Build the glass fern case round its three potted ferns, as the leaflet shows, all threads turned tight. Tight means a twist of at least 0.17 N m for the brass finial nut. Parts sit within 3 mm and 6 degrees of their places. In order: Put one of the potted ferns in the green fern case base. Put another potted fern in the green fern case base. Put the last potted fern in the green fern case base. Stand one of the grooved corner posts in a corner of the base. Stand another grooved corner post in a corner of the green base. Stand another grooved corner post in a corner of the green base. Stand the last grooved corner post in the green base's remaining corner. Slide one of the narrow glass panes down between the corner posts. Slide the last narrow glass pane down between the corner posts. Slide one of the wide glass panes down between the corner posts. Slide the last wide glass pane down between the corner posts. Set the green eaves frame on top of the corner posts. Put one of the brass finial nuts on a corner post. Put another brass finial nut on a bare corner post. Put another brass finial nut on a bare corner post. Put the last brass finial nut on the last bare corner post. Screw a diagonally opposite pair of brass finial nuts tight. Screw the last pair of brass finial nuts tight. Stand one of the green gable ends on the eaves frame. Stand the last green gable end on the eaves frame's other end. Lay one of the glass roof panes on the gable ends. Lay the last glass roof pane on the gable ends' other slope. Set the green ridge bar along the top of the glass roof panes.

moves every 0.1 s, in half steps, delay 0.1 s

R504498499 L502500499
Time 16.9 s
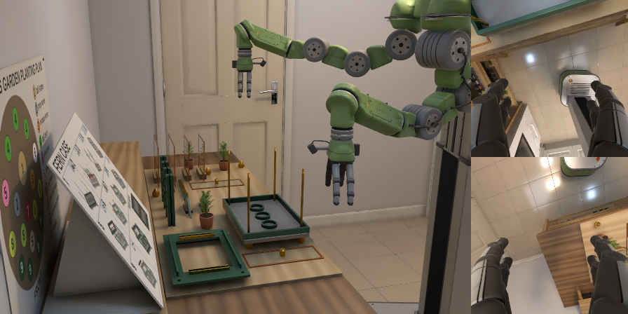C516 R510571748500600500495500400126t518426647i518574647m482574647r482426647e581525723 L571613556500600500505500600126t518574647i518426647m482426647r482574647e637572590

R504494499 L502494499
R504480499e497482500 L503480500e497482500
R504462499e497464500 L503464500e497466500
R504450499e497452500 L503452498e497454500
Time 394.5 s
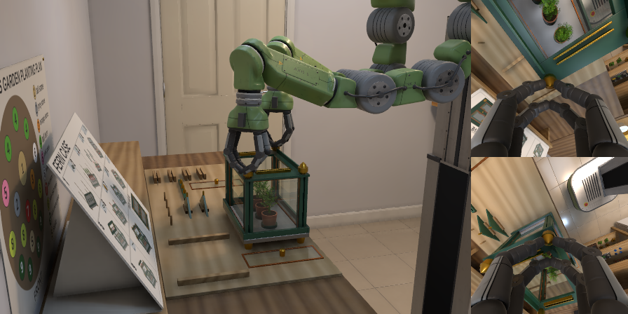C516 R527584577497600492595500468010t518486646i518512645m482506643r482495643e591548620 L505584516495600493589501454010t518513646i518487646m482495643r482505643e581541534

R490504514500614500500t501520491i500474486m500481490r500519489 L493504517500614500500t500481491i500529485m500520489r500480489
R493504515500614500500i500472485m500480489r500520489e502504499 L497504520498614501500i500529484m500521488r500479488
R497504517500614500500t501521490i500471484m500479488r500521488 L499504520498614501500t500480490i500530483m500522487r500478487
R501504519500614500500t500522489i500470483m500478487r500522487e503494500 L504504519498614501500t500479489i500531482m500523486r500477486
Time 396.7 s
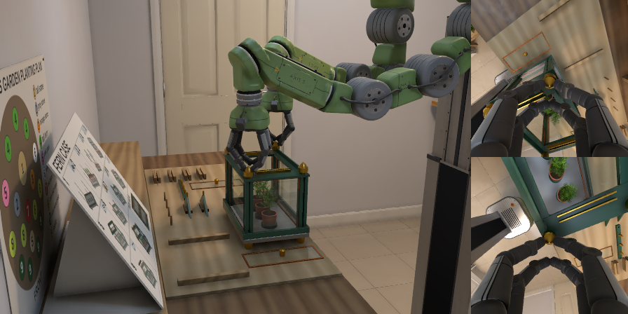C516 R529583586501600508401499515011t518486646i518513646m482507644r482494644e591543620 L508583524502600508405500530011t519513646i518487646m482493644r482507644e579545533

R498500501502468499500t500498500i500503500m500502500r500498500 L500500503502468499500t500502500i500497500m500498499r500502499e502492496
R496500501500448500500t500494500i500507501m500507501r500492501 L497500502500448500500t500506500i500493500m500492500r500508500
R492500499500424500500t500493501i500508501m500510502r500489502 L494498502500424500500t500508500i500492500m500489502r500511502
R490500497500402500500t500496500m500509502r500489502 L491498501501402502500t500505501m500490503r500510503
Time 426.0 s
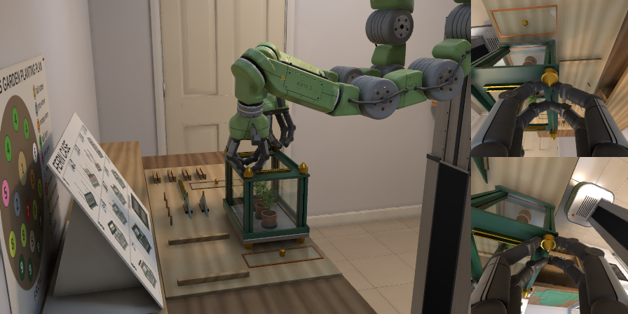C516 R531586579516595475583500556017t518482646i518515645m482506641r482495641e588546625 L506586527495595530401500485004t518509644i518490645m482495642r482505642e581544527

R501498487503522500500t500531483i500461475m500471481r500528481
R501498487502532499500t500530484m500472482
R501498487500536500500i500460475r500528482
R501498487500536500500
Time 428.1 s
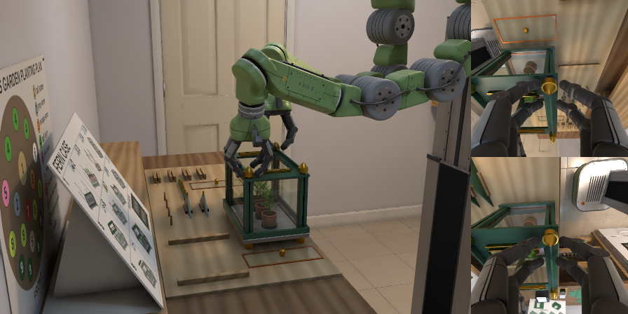C516 R529585575505596472598500520031t519476646i518523646m482520645r482480646e591552625 L506586523495596529401500485033t519525646i518476646m482480646r482521646e582543526

R505498504500486500500 L501498502500484500500
R506498501500470500500m500502500 L500498500500464500500
R507498500500454500500m500501500 L499498498500444500500
R507498503500456500500 L498498497500434500500r500501500
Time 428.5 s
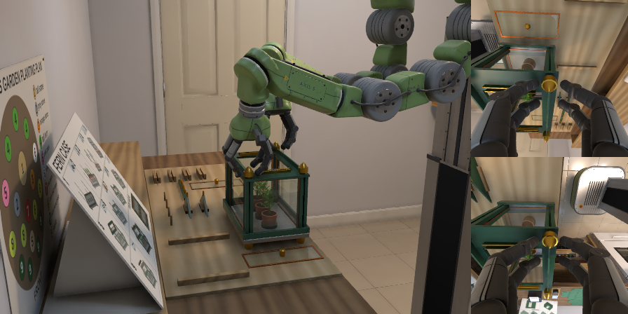C516 R530585576510596473593500536032t519476646i518524646m482523646r482477646e589549625 L505586523490596528406500465032t518524646i518476647m482477646r482523646e584547527

R507500503500468500500 L496498498500434500500
R506498501500484500500 L499498498500448500500
L500498503500466500500
L501500502500484500500i500498500
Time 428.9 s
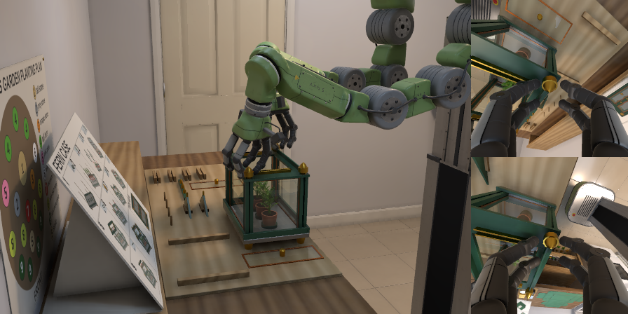C516 R530585577515596476584500554031t519476646i518524646m482524646r482476646e588546624 L504585522479596521429500429030t518524646i518478646m482477646r482524646e588550529

Rt499500500 Li500497500
hold
Rt498500500 L504500499500500500500i500496501
Rt498499501
Li500496501
Li500495501m500499500
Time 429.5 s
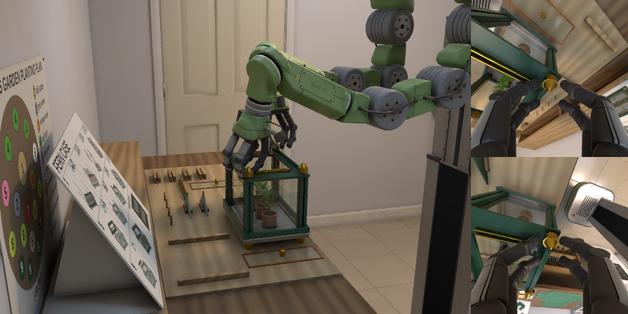C516 R530585577515596476585500553031t518477647i518524646m482524646r482476646e588546624 L503586522479596520433500426030t518524646i518478646m482477646r482524646e588550529

R508500497497498500500
R509500499496496498500 L506500498500498500500i500495502
Li500494502
hold
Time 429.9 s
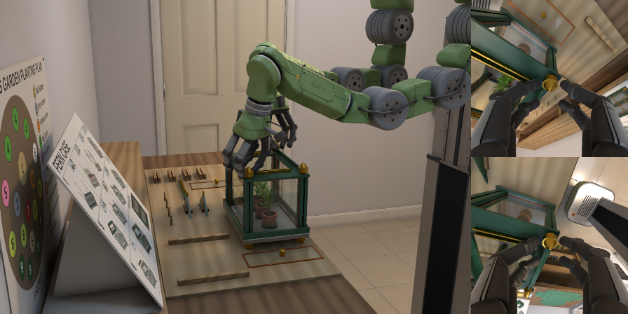C516 R530585577516596475584500555031t518476647i518524646m482524646r482476646e588546625 L504585522478596520433500426030t518524646i518478646m482476646r482524646e588550529

hold
Rt500506500i500495500m500495500r500505500 Lt500495500i500503501m500505500r500495500
Rt500512500i500489500m500489500r500510500 Lt500489500i500510500m500511500r500489500
Rt500506499i500492500m500492500r500508500 Lt500491500i500507500m500509500r500492500
Rt500508496i500488496m500489496r500511496 Lt500493497i500511495m500510496r500489496
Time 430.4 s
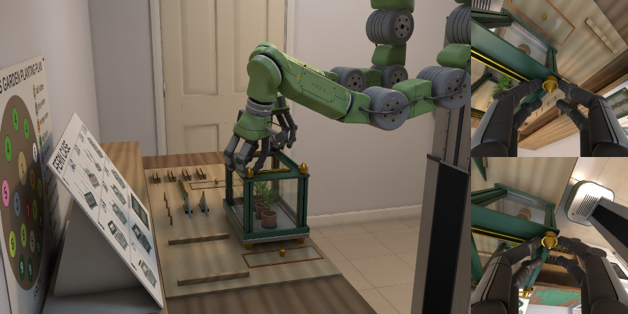C516 R531585577516595475584500555020t518483647i518519647m482516647r482484646e588546624 L504586522478596520433500426020t518518647i518482647m482484647r482516647e588550529

Rt500519490i500472486m500476487r500524488 Lt500484492i500525488m500521489r500478489
Rt500529484i500460475m500465477r500535478 Lt500474485i500538476m500532479r500467479
R503498500500506500500t500530483i500459473r500529481 L504498502498506501500t500471484i500541474m500529481r500471481
R503496500501518502500t500531483i500457472m500472481r500528481 L504498502498518501500t500469483i500543473m500528482r500472481
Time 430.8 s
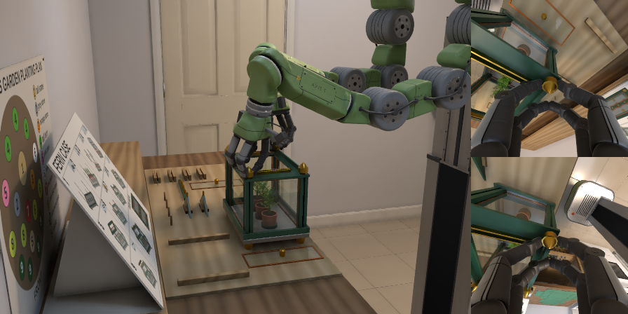C516 R531586577516595475584500554016t518485646i518517646m482505641r482495641e588546624 L504586522479596520432500427017t518516645i518484646m482495640r482505641e588551529

R502496499501526502500m500472482 L507496503500526500500r500472482
R502496499500528500500i500458473 L507496503500528500500t500470484
R503496500500522500500 L507498503500522500500m500528482
R501496502500512500500
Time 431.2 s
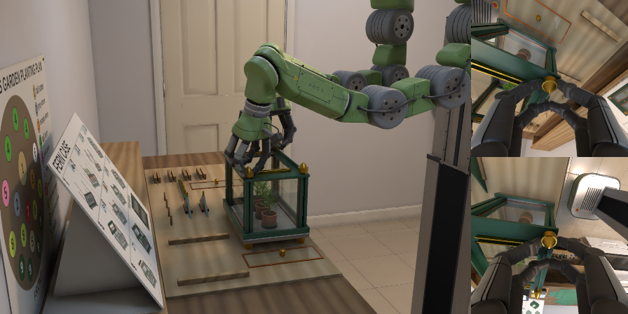C516 R530586576511595473593500538016t517484646i518516646m482505641r482495641e590550625 L504586522482596523420500440017t520516645i518483646m482495641r482505641e587549528

L506498501
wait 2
Rt500523488i500468482m500478487r500522487
Rt500508497i500488496m500492497r500508497
Rt500499500i500501500m500501500r500499500 Lt498471484i501543472r500472481
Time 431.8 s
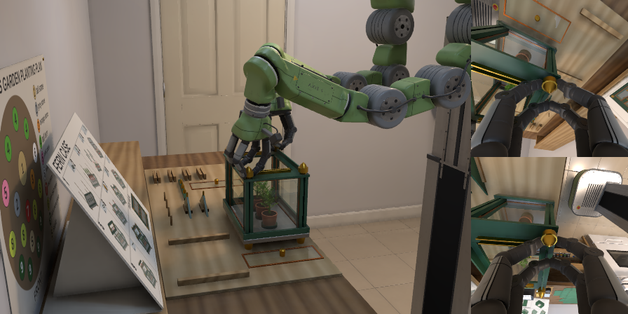C516 R530586575511595472593499536014t518485646i518515646m482505641r482495641e590550625 L504586522482596524420500440017t520516645i518483646m482495641r482505641e587549528

R502498506t500499500 Li501543472
Rt500499499i500501499m500501499r500499499 Li501543472
Rt500499499i500501499m500501499r500499499 Li501543472
Rt500495500i500505500m500508501r500493501 Li502543471
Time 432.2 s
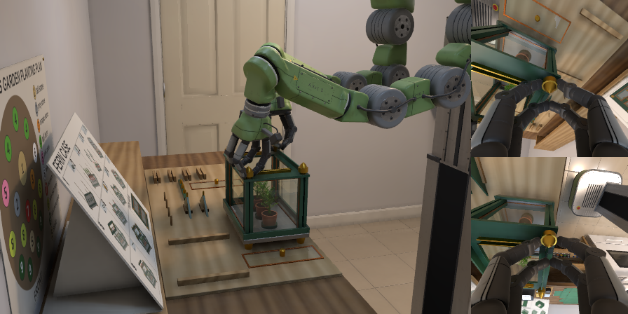C516 R530585576511595472593499536021t518481646i518519646m482507641r482492642e590550625 L504586522482596523420500440017t520516645i518483646m482495641r482505641e587549528

R502498503t500494500i500506500m500512503r500489503 L504498502500504500500i502543471
Rt500495501m500512504r500488504 Li502543471
Rt500498500i500502500m500509503r500491503 Li502543471
Rm500506502r500494502 Li502543471
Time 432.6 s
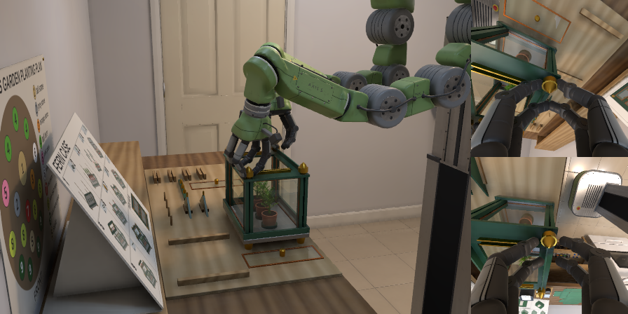C516 R530585576511596473593500536032t518476646i518524646m482520645r482480645e590550625 L504586522483596524420500441017t520516645i518483646m482495641r482505641e587549528

Rt501500500r500496501 Li502543471
Ri500500501 Li502543471
Li502544471
Li503544471
Li503544471
R504498502500498500500 Li503544471
R504498502500492500500m500501501 Li503544471
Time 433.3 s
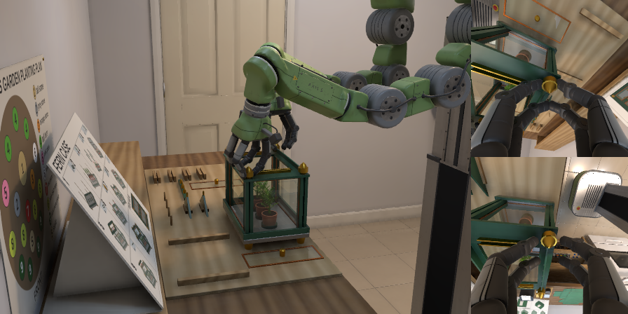C516 R530585576511596473593499536032t519476646i518524647m482523646r482477646e590550625 L504586522483596524420500441017t520516645i518483646m482495641r482505641e587549528

R504498502498480501500 Li503544471
R508500504498444501500 Li503544471
R510500507501412502500 Li503544471
R512498504500422500500t499500501 Li504543471
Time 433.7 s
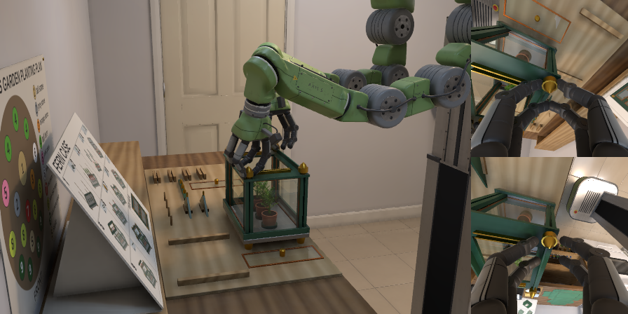C516 R531586577518596477579500561031t520477646i518524647m482524647r482477646e587543624 L504586523483596523420500441017t520516645i518484646m482495641r482505641e587549528

R510498500500454500500 Li504543471
R506498501500480500500t499497501 Li504544471
Rt500499500 Li504544471
Lt497471484i504544471
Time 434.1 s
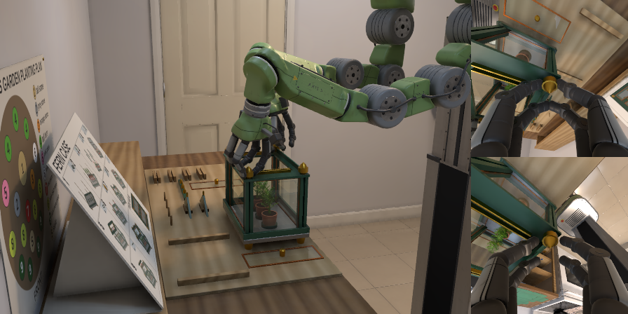C516 R532585578524596483556500583032t518476647i518524647m482524647r482476646e586539622 L504586522483596524420500441017t520516645i518483646m482495641r482505641e587549528

Li504544471
Li504544471
Li504544470
Li504544470
R502498503 Li504544470
R499498506 Li505544471
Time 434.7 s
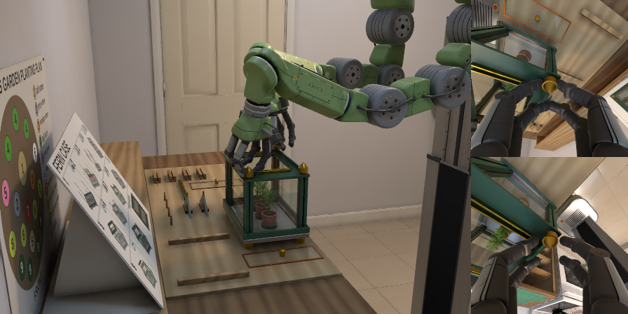C516 R532585578524596483556500583032t519476647i518524647m482524647r482476646e586539622 L504586522483596524420500440017t519516645i518483646m482495641r482505641e587549528

Li505544471
Li505544470
Li505544470
Li505544470
Li505544470
Li505544470
Rt500503500i500496500m500496500r500502501 Li505544470
Rt500509500i500491500m500491500r500507501 Li505544470
Rt500509500r500509500 Li505544470
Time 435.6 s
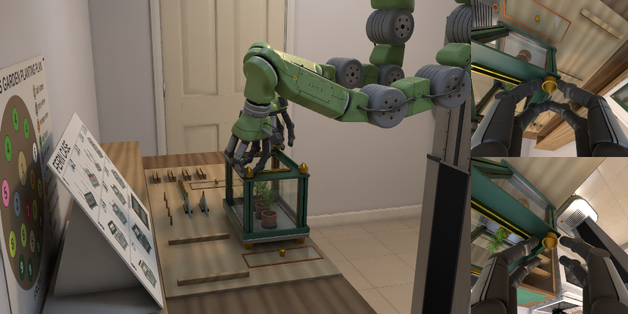C516 R532585578524596483557500582031t519476647i518523647m482523647r482477646e585539622 L504586522483596524420500440017t519516645i518483646m482495641r482505641e587549528

Rt500508498i500487496m500487496r500512496 Li505544470
Rt500516492i500472486m500475487r500524488 Li505544470
Rt500527484i500459474m500465476r500535477 Li505544470
Rt500529483i500458472m500471479r500529480 Li505544470
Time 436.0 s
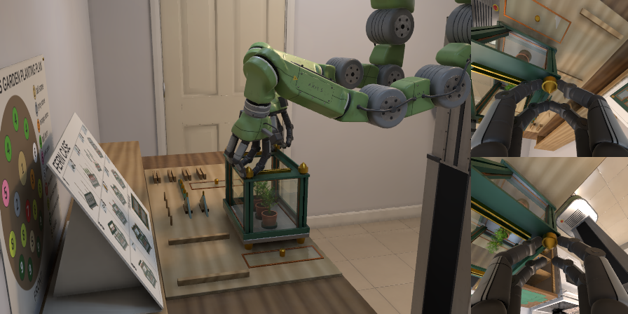C516 R532586578524596483557500582019t519483646i518518646m482505641r482494641e585539622 L504586522483596523420500440017t519516645i518483646m482495641r482505641e587549528

R501498502500510500500t500531483i500456472m500471481r500529481 Li505544470
R500498503501518502500r500529482 Lt499471485i505544470
R498496504501522502500 L504498502i505544470
R498496504498524501500r500529481e503508505 Li505544470
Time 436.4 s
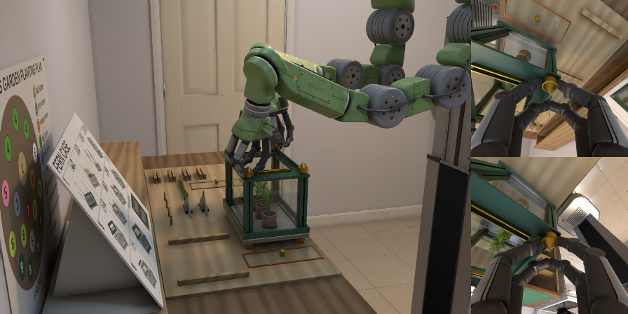C516 R532586578523596482563500577017t518484645i518517646m482504641r482494641e586541623 L504586522483596524420500440017t519516645i518483646m482495641r482505641e587549528

R500498503498524501500 Li505544470
R500498503500522500500 Lt498471485i505544470
R501498502500514500500 Li506544470
Li506544470
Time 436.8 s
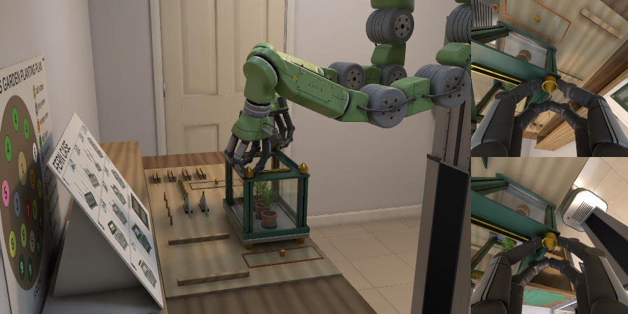C516 R531586578520596478574500567016t518484645i518517646m482504641r482494642e587542624 L504586522483596523420500440017t520516646i518484646m482495641r482505641e587549528

Li506544470
Li506544470
Li506544470
Li506544470
R502498503501502502500 Li506544470
R501498502501510502500 Li506544470
R501498502500518500500 Li506544470
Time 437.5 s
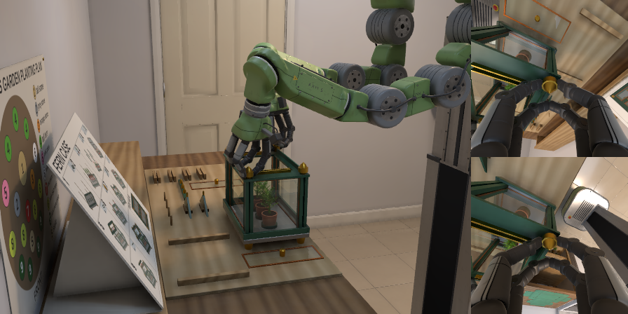C516 R531586578519596478577500564016t518484645i518517646m482504641r482494642e588543624 L504586522483596524420500440017t519516646i518483646m482495641r482505641e587549528

R501496502500520500500 Li506544470
R501498502500520500500 Li506544470
Li506544470
R503498500 Li506544470
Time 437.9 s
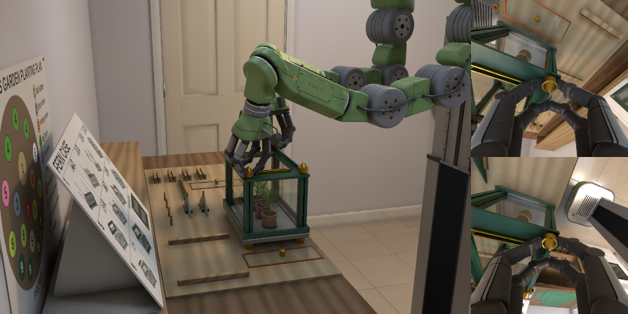C516 R531586577516596475585500553016t518484645i518516646m482504641r482494642e589546625 L504586522483596523420500440017t519516646i518484646m482495641r482505641e587549528

R503498500500502500500 Li507544470
Li507544470
Li507544470
Li507544470
R503498500500502500500 Li507544470
R503498500500510500500 Li507544470
R501496502500518500500 Li507544470
